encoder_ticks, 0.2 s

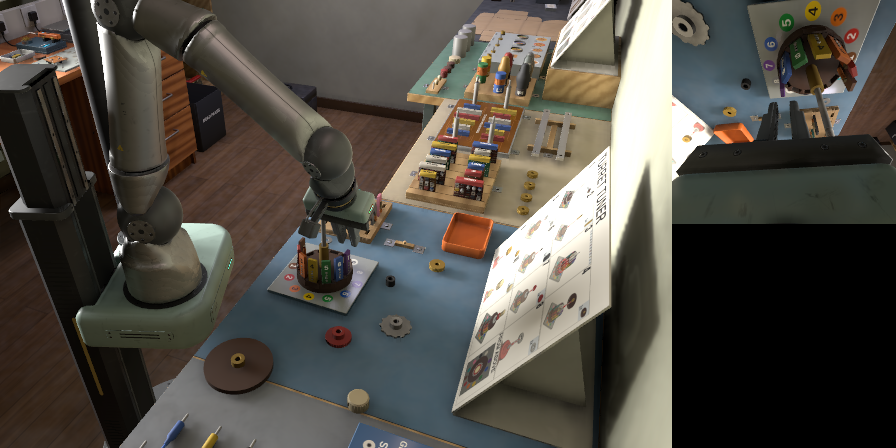R joints -1 1 -20 126 28 55 76, 409 -37 107, 14 35 -93, -93 37 0, 15. Torso joints 371. Base. Camera 433 -862 703, -5 82 -57, 100 5 -1
2040,2064,1823,3477,2364,2677,2916,15,371,0,0,2048

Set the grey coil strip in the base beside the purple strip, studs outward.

1996,2048,1866,3462,2354,2673,3007,15,370,0,0,2048
